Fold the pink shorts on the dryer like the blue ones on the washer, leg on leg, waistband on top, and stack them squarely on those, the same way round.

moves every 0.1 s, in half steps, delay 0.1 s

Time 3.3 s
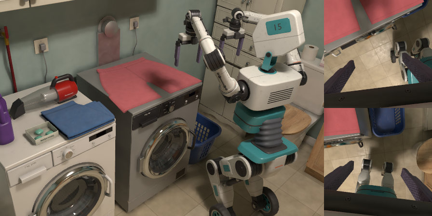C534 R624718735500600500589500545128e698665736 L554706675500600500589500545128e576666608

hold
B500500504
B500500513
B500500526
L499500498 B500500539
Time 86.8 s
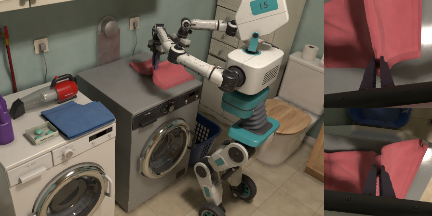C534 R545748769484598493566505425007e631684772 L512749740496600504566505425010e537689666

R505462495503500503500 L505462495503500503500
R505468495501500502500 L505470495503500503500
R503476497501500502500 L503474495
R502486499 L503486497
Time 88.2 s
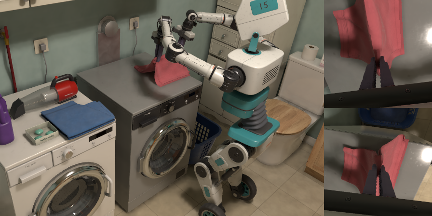C534 R547733768475597502566518427007e638674774 L514733738488598514566519427010e533681656

R509444490513498514500 L511446488513498514500
R511442490513498514500 L514442487515498514500
R511442488515498514500 L514442485515498514500
R514442487515498514500 L514442485515498514500
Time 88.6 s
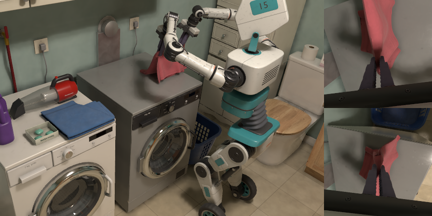C534 R549720765465593512565533431007e645666774 L517721735477594524564533431010e531676646

R514440485515498516500 L517440484515498514500
R515442483516498517500 L517442482515498514500
R517444482516496517500 L518444478515498514500
R519446480515496514500 L520446476515496516500e504476460
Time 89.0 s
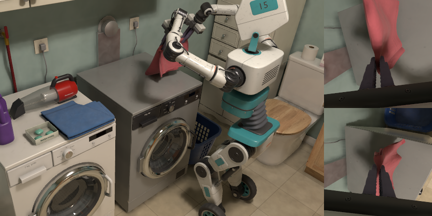C534 R552708762454586522561549438007e653659774 L521708731466587535561549437010e530672637

R519448480515498514500 L522448477515496516500e505474462
R519452480515498514500 L522452477513498514500
R520456478513496514500 L523456475513498514500
R519460480511496513500 L522462477511496513500
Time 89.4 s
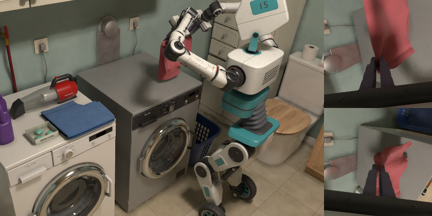C534 R557697757444578530556562445007e660653772 L526697726456578543556562445010e531668629

R517464482512498511500e528478488 L520464478512496511500
R515470483510498511500 L518470480510498509500
R512476485508498508500 L515474481508500508500
R508484492 L509486490
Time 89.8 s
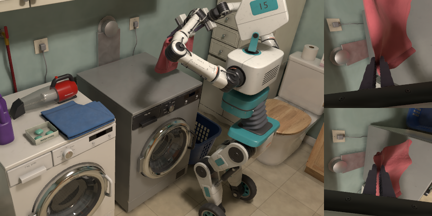C534 R560690753438570534552570451007e665649770 L530690721449571549552570451010e532666624

R505494497502500500500 L502496499
R500500500
hold
hold
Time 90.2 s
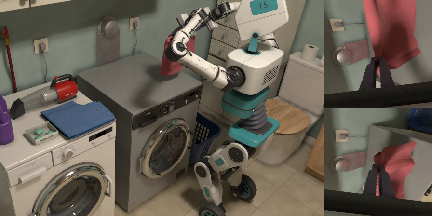C534 R560690753438570535552570452007e665649770 L530690721449571549552570451010e532666624

hold
hold
hold
hold
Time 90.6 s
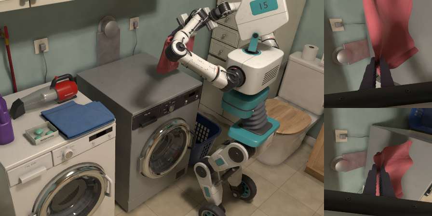C534 R560690753438570535552570451007e665649770 L530690721449571549551570451010e532666624

hold
hold
hold
hold
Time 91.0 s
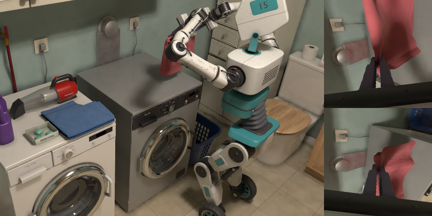C534 R560690753438570535552570451007e665649770 L530690721449571549552570451010e532666624

hold
hold
hold
hold
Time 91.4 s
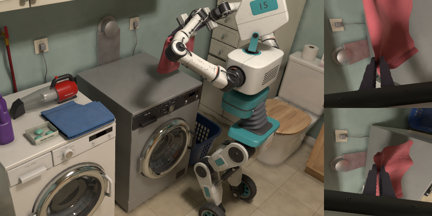C534 R560690753438570535552570451007e665649770 L530690721449571549551570451010e532666624

hold
hold
hold
hold
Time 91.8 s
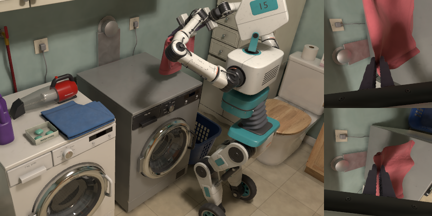C534 R560690753438570535552570451007e665649770 L530690721449571549551570451010e532666624

hold
hold
hold
L500500498500498502500
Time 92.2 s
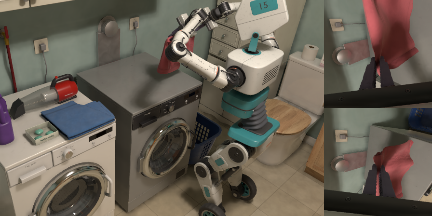C534 R560690753438570535552570451007e665649770 L530690721449571549551570451010e532666624

hold
L500498500
hold
hold
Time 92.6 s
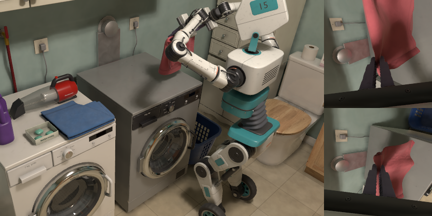C534 R560690753438570535552570451007e665649770 L530690721448571548551571451010e532665625

hold
hold
hold
hold
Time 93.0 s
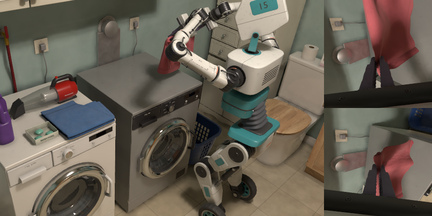C534 R560690753438570535552570451007e665649770 L530690721448571548551571451010e532665625

hold
hold
hold
hold
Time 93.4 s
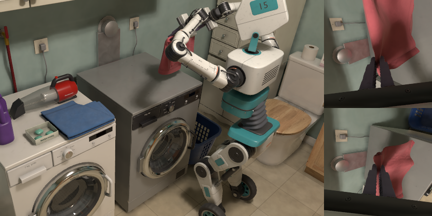C534 R560690753438570535552570451007e665649770 L530690721448571548551571451010e532665625

hold
hold
hold
hold
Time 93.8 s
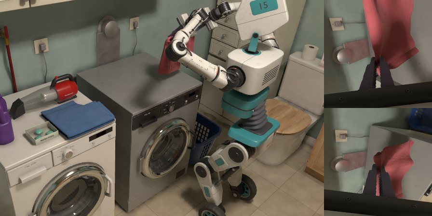C534 R560690753438570535552570451007e665649770 L530690721448571548551571451010e532665625

hold
hold
hold
hold
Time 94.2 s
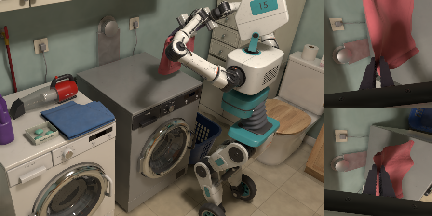C534 R560690753438570535552570451007e665649770 L530690721448571548551571451010e532665625

hold
hold
hold
hold
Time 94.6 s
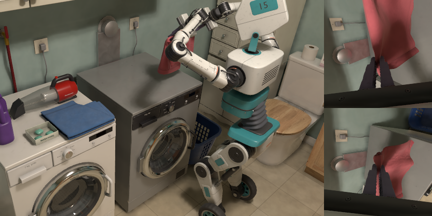C534 R560690753438570535552570451007e665649770 L530690721448571548551571451010e532665625

hold
hold
B500500503
B500500508
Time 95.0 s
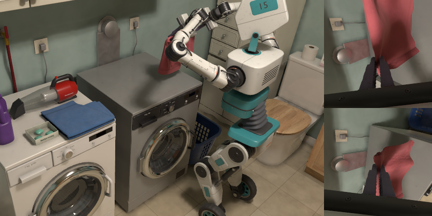C534 R560690753438570535552570452007e665649770 L530690721448571548552571452010e533665624

B500500515
B500500522
L500500498 B500500529
B500500534
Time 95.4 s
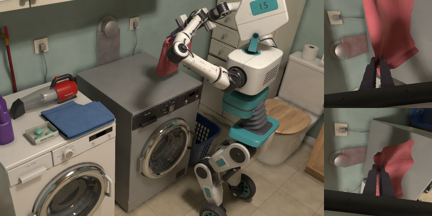C534 R554690747435570531555570455007e658649771 L526690713445571545555571455009e535665617

B500500540
R500500498 B500500546
B500500551
L499498498 B500500556
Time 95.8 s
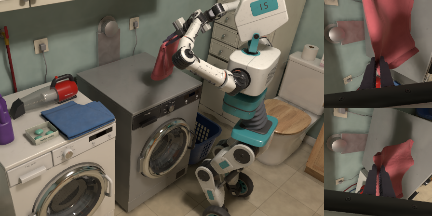C534 R544690732432570521561570463007e643649771 L520690695440571537560571463009e542666601

B500500561
R499498498 L500500498 B500500566
B500500569
B500500573
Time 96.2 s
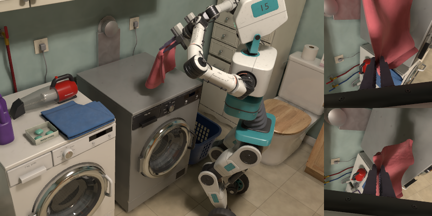C534 R532690709429570508567570476007e621649767 L516690668433571524566571476009e557666581

B500500576
L500498498 B500500578
B500500580
B500500582
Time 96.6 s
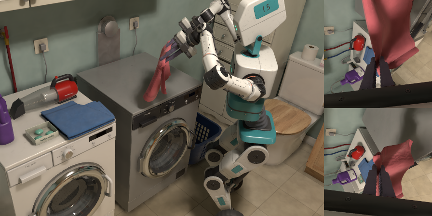C534 R524690680429570490571570492007e597649757 L519690636430571507570571492009e579666560

B500500583
B500500583
B500500583
B500500583
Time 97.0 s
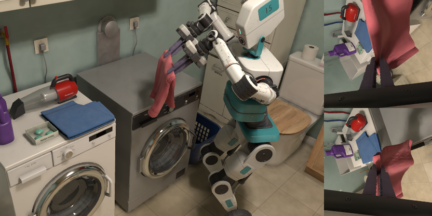C534 R523690647434570473570570511007e575649740 L530690603430571489570571510009e607666545

B500500582
B500500581
B500500578
B500500575
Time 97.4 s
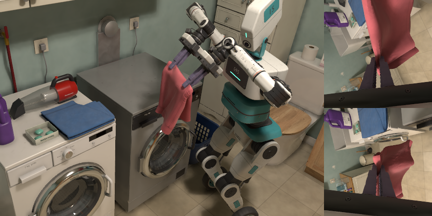C534 R531690616443570457566570528007e558649718 L548690575435571472565571527009e637666538

B500500573
B500500570
B500500565
B500500560
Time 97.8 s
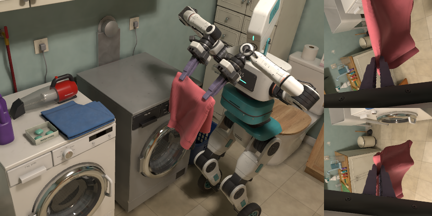C534 R544690591453570446558570541007e548649697 L569690555442571459558571541009e664666538

L500500502 B500500556
R500500502 B500500551
B500500546
L500498502 B500500540
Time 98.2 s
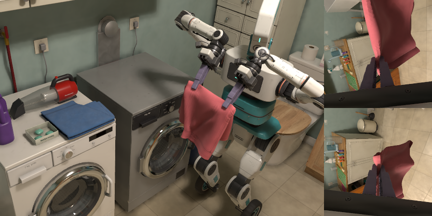C534 R556690575462570439551570550007e543649680 L587690543450571450551571549009e683666542

R500498502 B500500534
B500500527
B500500521
L498500500 B500500515
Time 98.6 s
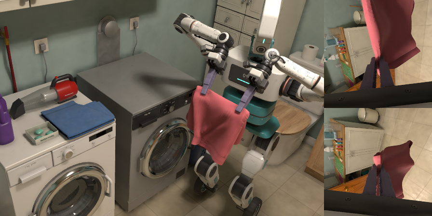C534 R564690567468570436546570554007e542649671 L598690538454571446546571554009e694666545

R498500501 L498500501 B500500509
B501500503
B504500500
B510500499
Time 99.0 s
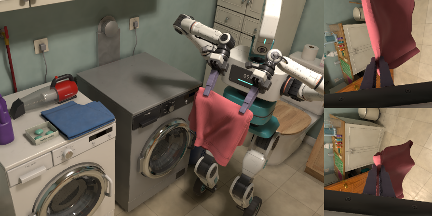C534 R565690566469570436545570555007e541649669 L599690537455571445545571554009e695665545

B517500500
B523500500
B528500500
B533500500
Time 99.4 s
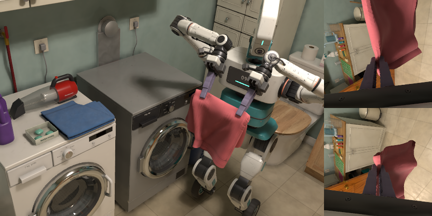C534 R559690558469570436545570555007e535649662 L593690530455571445545571554009e689665538

B539500501
B544500501
B549500500
B553500500
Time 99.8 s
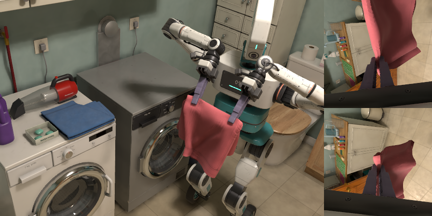C534 R548690543469570436545570555007e524649646 L581690515455571445545571554009e677665523

B557500500
B560500500
B563500500
B566500500
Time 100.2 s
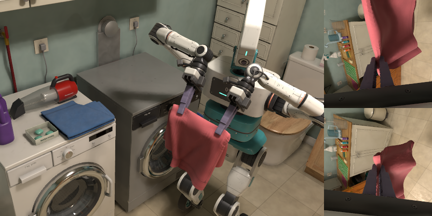C534 R534690525469570436545570555007e512649631 L567690497455571445545571554009e665665508

B568500500
B570500500
B572500500
B573500500
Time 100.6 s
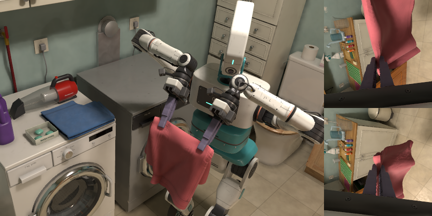C534 R512690498469570436545570555007e488649601 L546690470455571445545571554009e642665478

B572500501
B572500501
B571500500
B570500500
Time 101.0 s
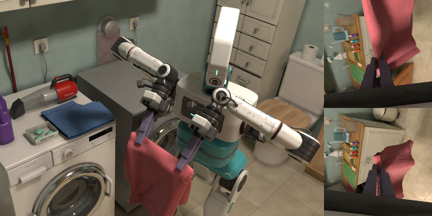C534 R493690472469570436545570555007e469649576 L526690444455571445545571554009e622665453

B569500500
B567500500
B563500500
B560500500
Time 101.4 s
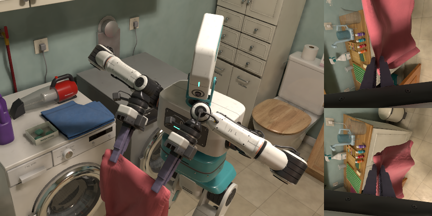C534 R474690449469570436545570555007e450649553 L508690421455571445545571555009e604665429

B557500500
B553500500
B549500500
B544500500
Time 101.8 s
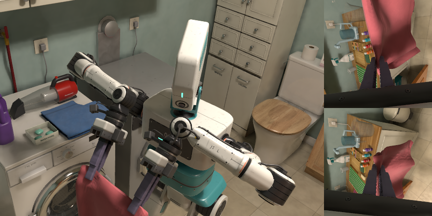C534 R460690430469570436545570555007e436649534 L493690402455571445545571555009e589665411

B539500500
B533500500
B528500500
B522500501
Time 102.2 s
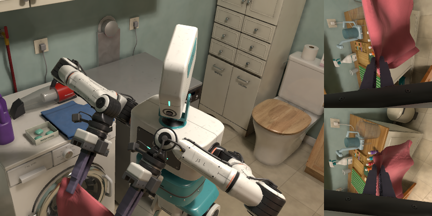C534 R450690418469570436545570555007e426649522 L484690390455571445545571555009e580665399

B517500501
B511500500
hold
B501500497
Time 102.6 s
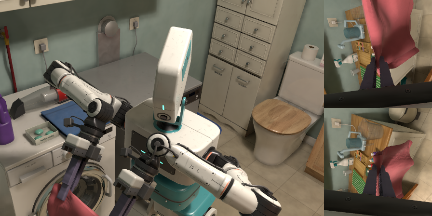C534 R447690414469570436545570555007e423649518 L481690386455571445545571555009e577665395

B500500492
B500500485
B500500478
R500498502 B500500472
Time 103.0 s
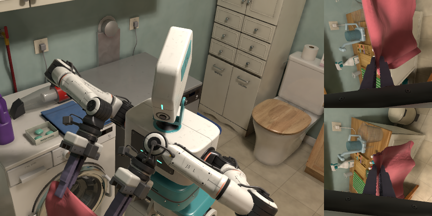C534 R443690418467570437547570553007e423649522 L476690388453571447547571553009e572665393

B500500466
R500498502 L498498500 B500500460
B500500453
R500500502 L500500502500502500500 B500500448
